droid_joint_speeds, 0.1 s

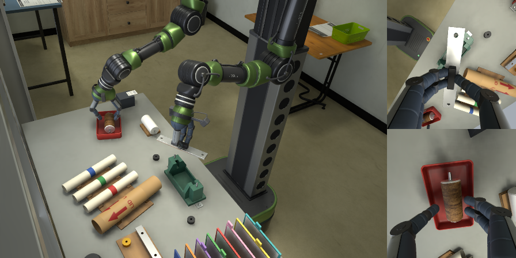R joints -10 17 61 -25 -46 -137, 606 -161 61, -3 3 -100, -93 36 4, 46, tips 0 -32 145, 12 32 147, -12 32 147. L joints 1 -2 108 -19 -75 -149, 497 258 203, -6 -3 -100, 84 53 -7, 8, tips 0 12 145, 12 -12 146, -12 -12 145. Torso joints 825. Base. Camera 925 942 921, -44 -64 -63, -85 52 7

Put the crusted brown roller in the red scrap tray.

[0.03, -0.14, 0.74, 0.34, -0.46, -0.60, 0.63, 0.000, 0.000, 0.000, 0.000, 0.000, 0.000, 0.000, 0.000, 0.000, 0.00, 0.00, -0.01, 0.00, 0.00, 0.00, 1.00, 0.000, 0.000, 0.000, 0.000, 0.000, 0.000, 0.000, 0.000, 0.000, 0.000, 0.000, 0.000, 0.00]
